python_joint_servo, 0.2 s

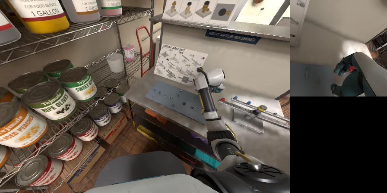R joints 24 32 93 -4 -98 59, 481 -516 1026, 3 -3 -100, 36 -93 4, 26, tips 15 27 124, 23 67 125, 6 67 125, -10 40 66, -21 39 60. Torso joints 425. Base. Camera 71 -15 1525, 65 -8 -76, -13 -99 0
arm.servo_j([0.426, 0.559, 1.617, -0.068, -1.709, 1.034])
arm.gripper.move(0.026)
arm.move_thumb(0.015, 0.027, 0.124)
arm.move_index(0.023, 0.067, 0.125)
arm.move_middle(0.006, 0.067, 0.125)
arm.move_ring(-0.010, 0.040, 0.066)
arm.move_little(-0.021, 0.039, 0.060)
torso.move(0.425)
base.move(0.000, 0.000, 0.000)

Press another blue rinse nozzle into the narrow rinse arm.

arm.servo_j([0.446, 0.439, 1.620, -0.129, -1.655, 0.897])
arm.move_thumb(0.015, 0.026, 0.124)
arm.move_index(0.023, 0.068, 0.126)
